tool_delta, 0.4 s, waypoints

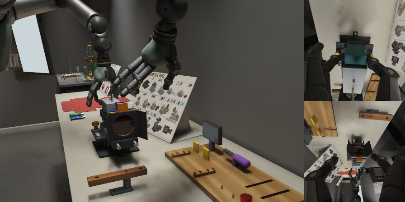R -5 127 775, -24 88 41, -87 -1 -50, 79, tips 0 -49 145, 23 101 131, 0 48 147, -23 102 129. L -204 239 1157, 0 100 -2, 94 0 35, 42, tips 0 33 144, 23 -78 145, 0 -27 146, -23 -78 145. Base. Camera 406, -1 21 98, 100 5 0

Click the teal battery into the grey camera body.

R500500500500500500501t500499500i500502498m500500500r500500501 L500500513500500500485t500458480i500500500m500559456r500500500 B500500500
